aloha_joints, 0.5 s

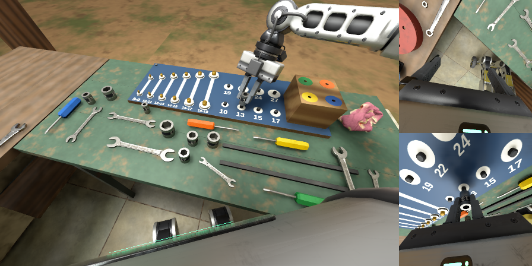R joints 92 54 -98 90 -66 84 -91, 441 -234 61, -21 31 -93, -82 -57 0, 22. L joints 109 85 -81 111 103 -115 30, 328 406 216, 0 0 -100, 0 -100 0, 110. Torso joints 326. Base. Head -12 55. Camera 111 -15 388, 56 -12 -82, -21 -98 0
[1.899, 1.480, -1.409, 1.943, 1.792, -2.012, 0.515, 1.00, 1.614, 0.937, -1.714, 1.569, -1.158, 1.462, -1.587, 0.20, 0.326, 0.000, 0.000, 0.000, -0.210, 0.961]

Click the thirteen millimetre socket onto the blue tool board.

[1.899, 1.480, -1.409, 1.943, 1.792, -2.011, 0.515, 1.00, 1.596, 0.937, -1.716, 1.565, -1.167, 1.446, -1.597, 0.11, 0.326, 0.000, 0.000, 0.000, -0.209, 0.961]
